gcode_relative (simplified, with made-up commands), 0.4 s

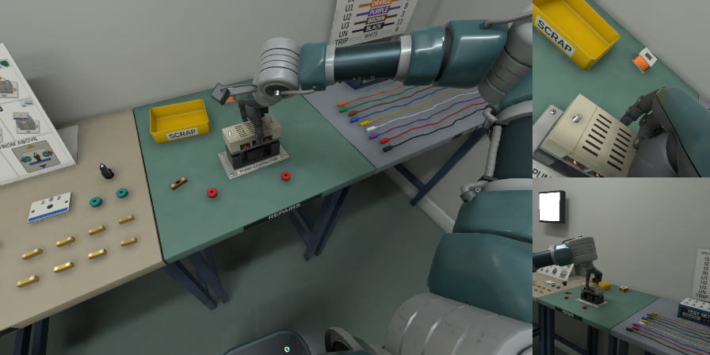R 571 -138 104, 1 0 -100, 99 13 1, 46, tips 15 5 124, 15 89 125, 6 43 74, -10 40 66, -21 39 60. Base. Camera 125 -28 483, 59 -20 -79, -32 -95 0

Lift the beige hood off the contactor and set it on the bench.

G91 G1 X1.2 Y-0.4 Z-1.1 A0.0 B0.0 C0.0 S38.6
M100 (thumb) 0.0 4.3 0.1
M100 (index) 0.0 -4.5 0.1
